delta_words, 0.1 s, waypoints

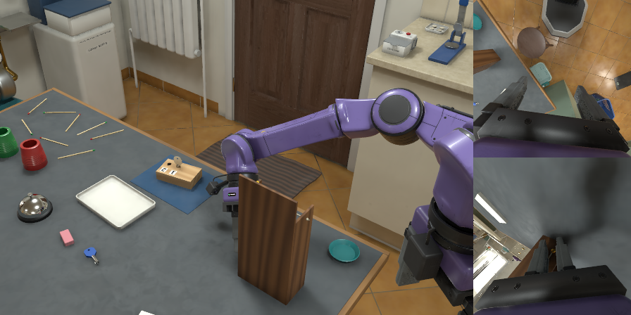R 21 782 750, 2 70 -71, 49 61 62, 19. L 223 475 359, 0 100 0, 22 0 -98, 94. Camera 1672, 0 59 81, 100 -1 0

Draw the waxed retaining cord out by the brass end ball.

R right 1 down 1 near 3 tipaway 0 L right 0
